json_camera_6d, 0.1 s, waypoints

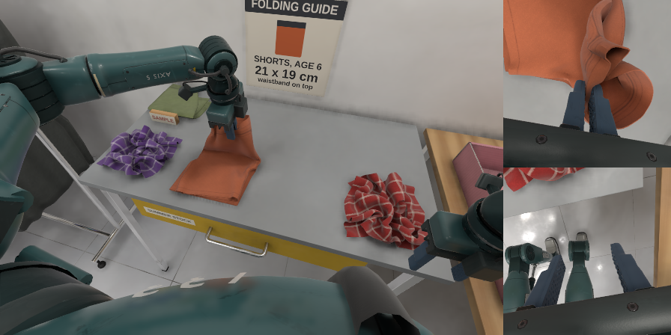R 306 165 399, 1 67 74, 96 19 -18, 56. L -51 -89 622, 6 53 84, 29 -82 50, 7. Base. Head 22 48. Camera 1319, 0 -67 -74
{"right": {"position": [0.306, 0.165, 0.399], "rotation": [0.262, -0.719, 0.643, 0.965, 0.188, -0.183], "gripper": 0.056}, "left": {"position": [-0.051, -0.089, 0.622], "rotation": [-0.955, -0.216, 0.202, 0.290, -0.819, 0.495], "gripper": 0.007}, "base": [0.000, 0.000, 0.000], "head": [0.384, 0.837]}

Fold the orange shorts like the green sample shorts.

{"right": {"position": [0.306, 0.165, 0.399], "rotation": [0.264, -0.722, 0.640, 0.964, 0.188, -0.186], "gripper": 0.056}, "left": {"position": [-0.031, -0.098, 0.630], "rotation": [-0.939, -0.252, 0.236, 0.338, -0.810, 0.480], "gripper": 0.005}, "base": [-0.005, -0.014, 0.052], "head": [0.380, 0.836]}
